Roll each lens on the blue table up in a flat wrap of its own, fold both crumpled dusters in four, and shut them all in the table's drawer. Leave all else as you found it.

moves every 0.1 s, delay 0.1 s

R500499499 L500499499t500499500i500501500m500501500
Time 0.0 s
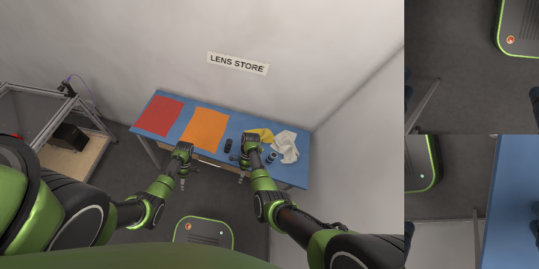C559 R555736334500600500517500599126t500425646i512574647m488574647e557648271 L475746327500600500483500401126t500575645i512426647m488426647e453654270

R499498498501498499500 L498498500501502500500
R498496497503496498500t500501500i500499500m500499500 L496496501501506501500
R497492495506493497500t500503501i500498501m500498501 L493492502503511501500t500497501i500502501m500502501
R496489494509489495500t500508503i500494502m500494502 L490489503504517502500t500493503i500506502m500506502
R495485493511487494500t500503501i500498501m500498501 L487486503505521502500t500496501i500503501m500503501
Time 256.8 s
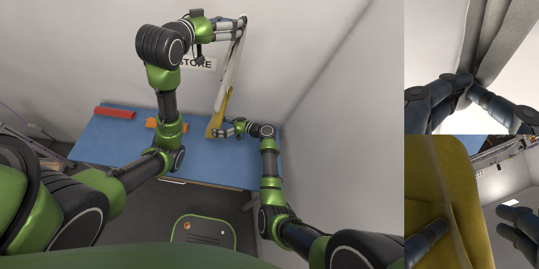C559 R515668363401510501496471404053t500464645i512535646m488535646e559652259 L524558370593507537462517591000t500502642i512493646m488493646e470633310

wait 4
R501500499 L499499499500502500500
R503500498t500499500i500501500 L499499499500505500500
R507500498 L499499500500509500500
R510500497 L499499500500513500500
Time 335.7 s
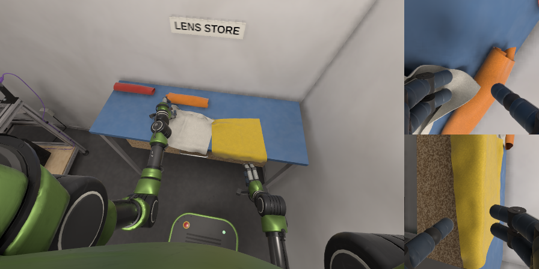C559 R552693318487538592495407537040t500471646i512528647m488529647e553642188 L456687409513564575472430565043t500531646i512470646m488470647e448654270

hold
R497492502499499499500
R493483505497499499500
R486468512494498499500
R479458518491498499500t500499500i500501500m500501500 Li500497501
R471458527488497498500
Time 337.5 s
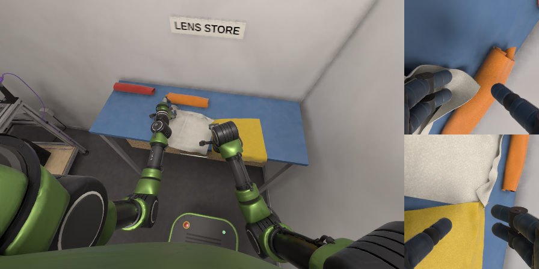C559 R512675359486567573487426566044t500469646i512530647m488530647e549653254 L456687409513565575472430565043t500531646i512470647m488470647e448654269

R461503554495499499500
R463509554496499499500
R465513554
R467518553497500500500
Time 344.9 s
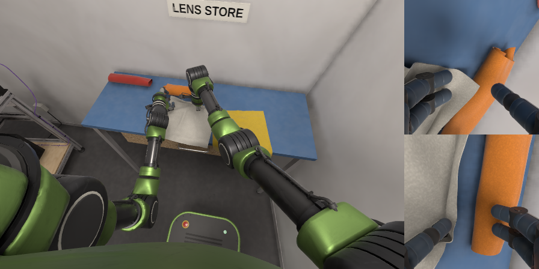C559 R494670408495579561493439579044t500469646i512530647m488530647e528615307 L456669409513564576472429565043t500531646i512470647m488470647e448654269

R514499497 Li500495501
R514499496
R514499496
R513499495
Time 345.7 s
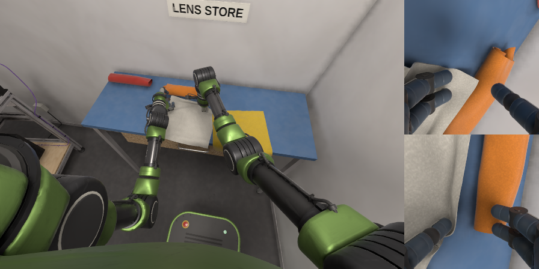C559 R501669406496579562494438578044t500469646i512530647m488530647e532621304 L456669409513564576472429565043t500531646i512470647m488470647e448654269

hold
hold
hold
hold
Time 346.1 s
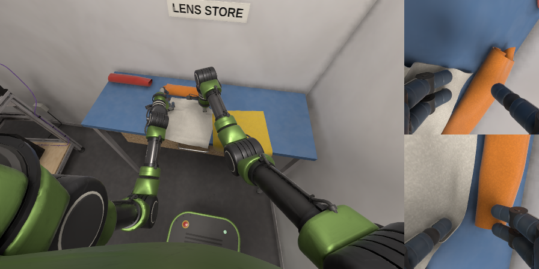C559 R502669406496579562494438578044t500469646i512530647m488530647e532622304 L456669409513564576472429565043t500531646i512470647m488470647e448654269

Li500494501
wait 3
R503499498
R505499497
R509499496
R511499495
R514499495
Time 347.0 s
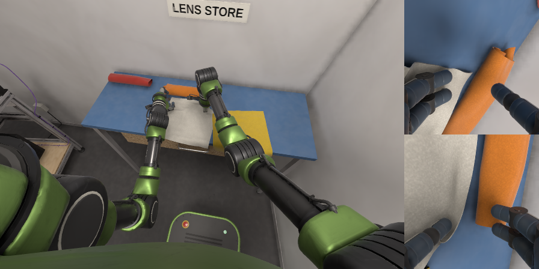C559 R504669405496579562494438578044t500469646i512530647m488530647e533623303 L456669409513564576472429565043t500531646i512470647m488470647e448654269

R515499495
R515498496
R515498497
R515498497
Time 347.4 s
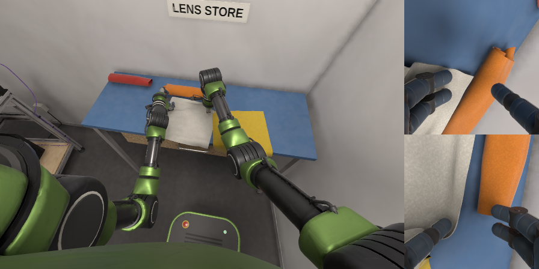C559 R507669404496579562494438578044t500469646i512530647m488530647e535625302 L456669409513564576472429565043t500531646i512470647m488470647e448654269

R516499498
R515498499500501500500t500499500
R515498501
R514498504501503500500
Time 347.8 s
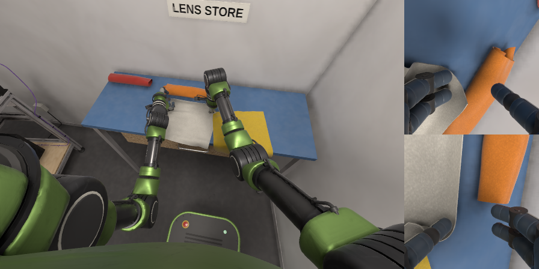C559 R512669404496579562494438578044t500469646i512530647m488530647e537626301 L456669409513564576472429565043t500531646i512470647m488470647e448654269

R513497507502504500500
R511497508503505501500
R510497508503505501500
R510495505503504500500
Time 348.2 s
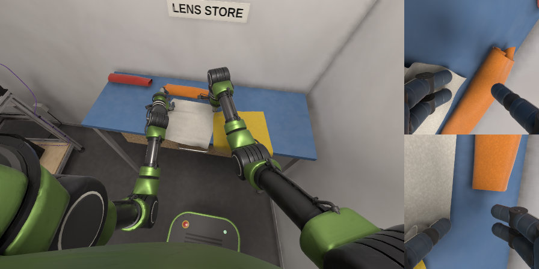C559 R516668406498578563497437578044t500468646i512530647m488530647e539626301 L456669409513564576472429565043t500531646i512470647m488470647e448654269

R511492501
R510489499502501500500
R509487497502500500500
R507487497
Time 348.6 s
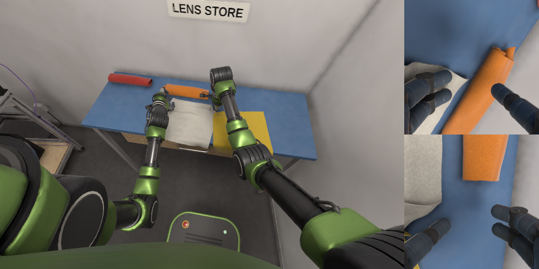C559 R519666407500576565500435576044t500468646i512530647m488530647e540627301 L456669409513564576472429565043t500531646i512470647m488470647e448654269

R506486497502500500500
R505486497
R504486497
R503488497501500500500
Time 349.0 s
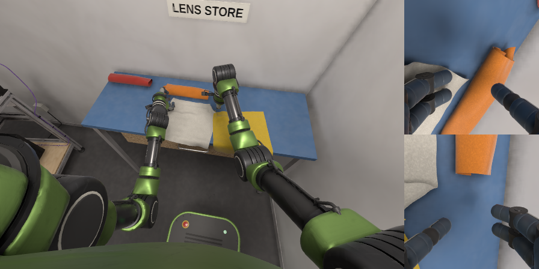C559 R521662406500575566500434575044t500468646i512530647m488530647e541628300 L456669409513564576472429565043t500531646i512470647m488470647e448654269

R502490498
Li500495500
hold
hold
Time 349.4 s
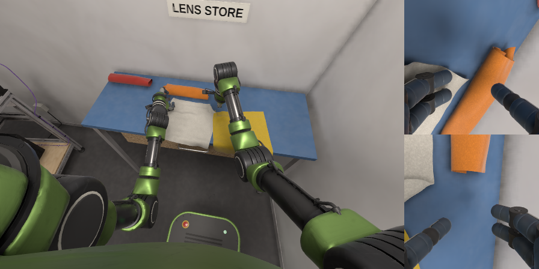C559 R521659406500574567500433574044t500468646i512530647m488530647e541628300 L456669409513564576472429565043t500531646i512470647m488470647e448654269

hold
R498499497500503501500
R496499494500507503500t500501500
R492500491499513505500
R490500488499518507500 Li500495501
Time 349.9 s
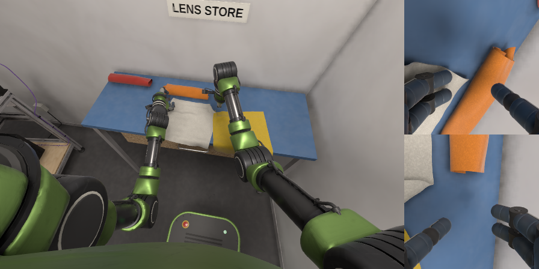C559 R521659405501574567502433574044t500468646i512530647m488530647e541628300 L456669409513564576472429565043t500531646i512470646m488470647e448654269

R489501487498521508500
R489501487498522509500
R489502487498522509500
R489503487499522509500i500499500m500499500
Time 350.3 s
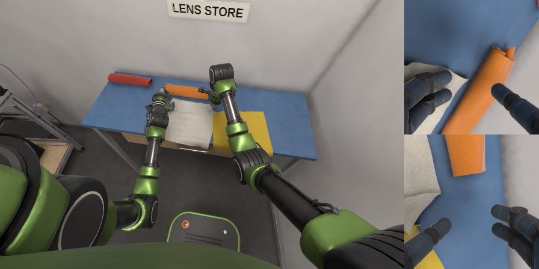C559 R518659402509576565522435573044t500469646i512530647m488530647e539629298 L456669409513564576472429565043t500531646i512470646m488470647e448654269

R490504487499522509500
R490504488499522509500
R491503489498522509500
R491504490498522509500t500502500i500499500m500499500 Li500495502
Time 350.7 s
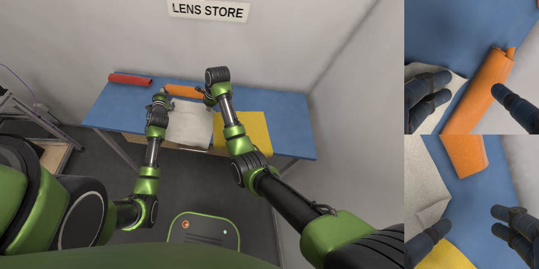C559 R515661398516578561545439566043t500469646i512529647m488529647e538631296 L456669409513564576472429565043t500531646i512470646m488470647e448654269

R492505490497522508500t500501500
R492508490496522508500
R492510490496523507500 Li500495501
R493512491495523507500t500501500
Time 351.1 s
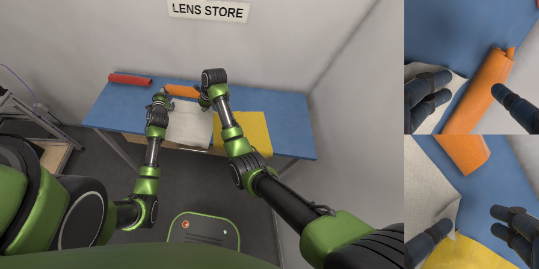C559 R512662395523581554564446554041t500470646i512529647m488529647e537631296 L456669409513564576472429565043t500531646i512470647m488470647e448654269

R493514492495523507500
R495515493495521507500 Li500495500
R497517496497517506500
R501517499498512504500
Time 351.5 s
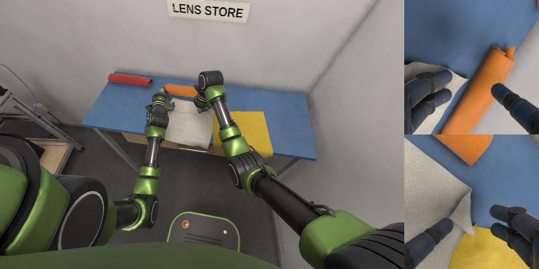C559 R510667393529586543579454539040t500471646i512529647m488529647e535630296 L456669409513564576472429565043t500531646i512470647m488470647e448654269

R506514502499507502500
R511510506
R514505509
R515502510
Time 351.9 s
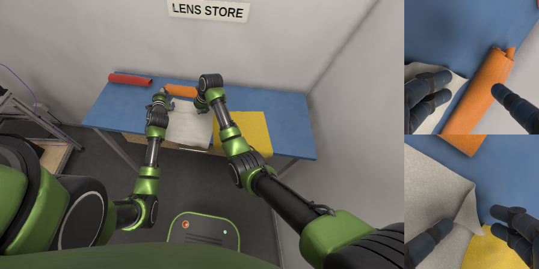C559 R511672393531587538585457531040t500471646i512529647m488529647e536630297 L456669409513564576472429565043t500531646i512470647m488470647e448654269

R514501508
R512501506t500499500
R508501503
hold
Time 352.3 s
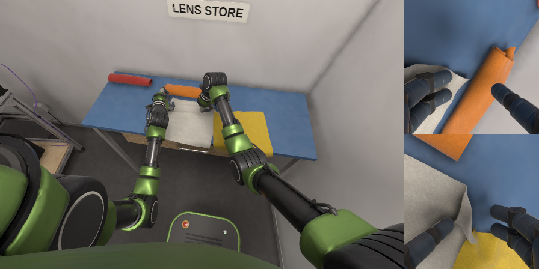C559 R515672396530588538585457531040t500472646i512529647m488529647e537629299 L456669409513564576472429565043t500531646i512470647m488470647e448654269

hold
hold
R503500501t500499500
R505499502
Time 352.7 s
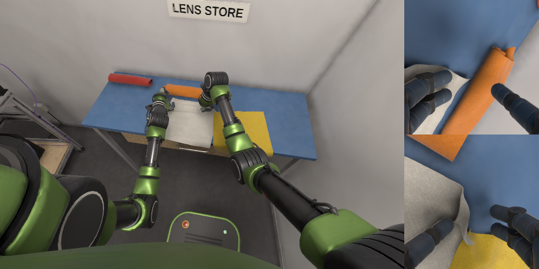C559 R516672397530588538585457531040t500471645i512529647m488529647e538629299 L456669409513564576472429565043t500531646i512470647m488470647e448654269

R507497504
R509495505
R510494506
R511494507
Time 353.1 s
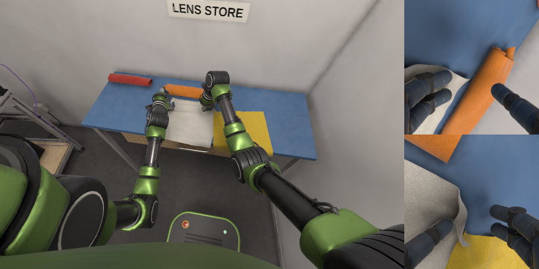C559 R517671398530588538585457531041t500470645i512529647m488529647e538628300 L456669409513564576472429565043t500531646i512470647m488470647e448654269

R512495507
R512496507t500502500
R513497507
R514497507t500505500
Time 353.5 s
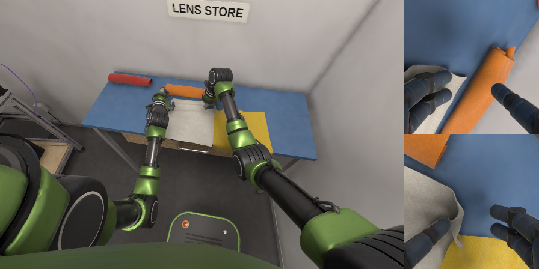C559 R520670400530588538585457531044t500467646i512529647m488529647e540626301 L456669409514564576471429565044t500531646i512470647m488470647e448654269

R514498507
R514499507t500507499
R512500507t500502500
R512500507
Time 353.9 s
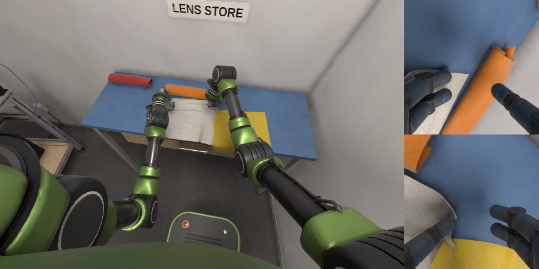C559 R524670402530588538585457531040t500471646i512529647m488529647e541625303 L456669409513564576472429565044t500531646i512469647m488470647e448654269

R512502507t500499500
R511502507t500499500
R509502506
R507502504 Li500496501
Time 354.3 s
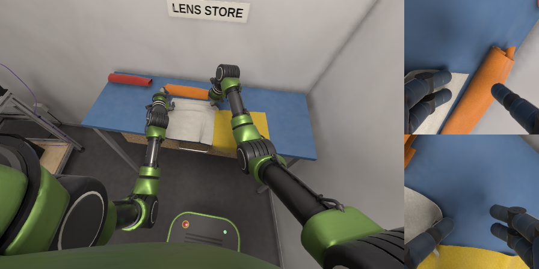C559 R528670405530588538585457531040t500471646i512529647m488529647e542623305 L456669409513564576472429565044t500531646i512469647m488470647e448654269

hold
hold
hold
hold
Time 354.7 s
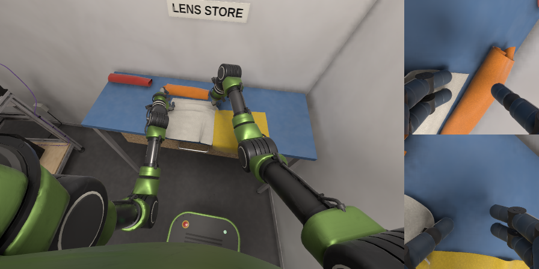C559 R529671406530587538585457531040t500471646i512529647m488529647e543623306 L456669409513564576472429565043t500531646i512470647m488470647e448654269

R505499500 Li500496500
R510499501
R514498501
R515498501 Li500496501
R515498502
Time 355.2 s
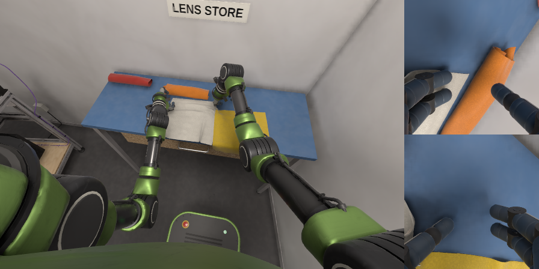C559 R532671407530587538585457531040t500471646i512529647m488529647e544623306 L456669408513564576472429565043t500531646i512470646m488470647e448654269

R514498502
hold
R506499500
hold
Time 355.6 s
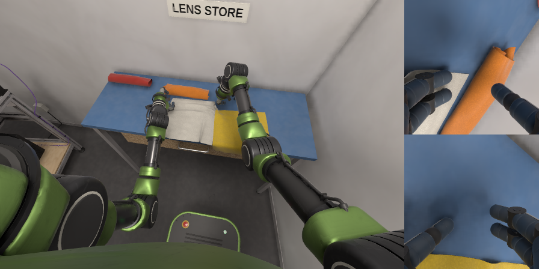C559 R536670407530588538585457531040t500471646i512529647m488529647e546622306 L456669408513564576472429565043t500531646i512470647m488470647e448654269

R501499499
Li500497501
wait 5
R500499500
hold
hold
R500500499 Li500496500
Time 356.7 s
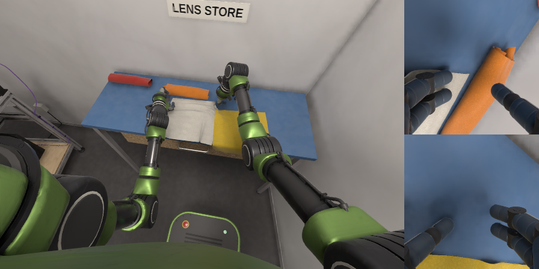C559 R536670408530587538585457531040t500471646i512529647m488529647e546622306 L456669408513564576472429565043t500531646i512470647m488470647e448654269

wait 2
R500498499 L500498500
R500492499e500492502 L500493500e500494502
R500484499e500484502 L500485500e500485502
R500475499e500475502 L500475499e500477502
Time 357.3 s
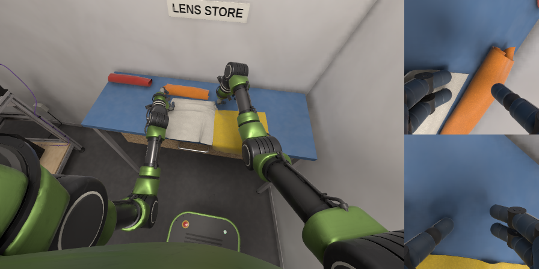C559 R536670407530587538585457531040t500471646i512529647m488529647e546623306 L456669408513564576472429565044t500531646i512468647m488470647e448654269

R500467498e500470502 L500467499i500501500e500472502
R501465498e500468502 L500465498i500503500e500470502
R501465498e500468502 L500465499e500470502
R501467499e500468502 L500466499e500470502
